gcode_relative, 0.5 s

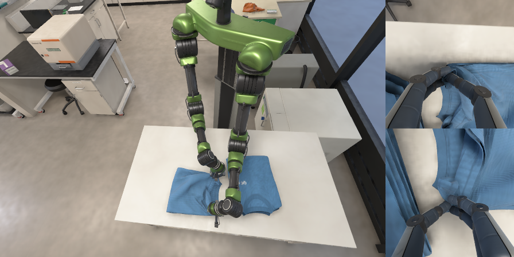R 364 311 847, 9 7 -99, 65 -76 0, 0, tips 0 -7 144, 12 4 146, -12 5 145. L 527 452 847, 0 0 -100, 62 -78 0, 0, tips 0 1 141, 12 -7 147, -12 -12 144. Base. Camera 667 536 1960, -33 -46 -83, -73 67 -8

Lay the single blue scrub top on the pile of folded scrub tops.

T1 G91 G1 X-0.5 Y1.2 Z-2.4 A-0.2 B0.0 C0.0 S0.3
T2 G91 G1 X-1.4 Y0.1 Z-2.2 A-0.1 B0.0 C0.0 S0.5
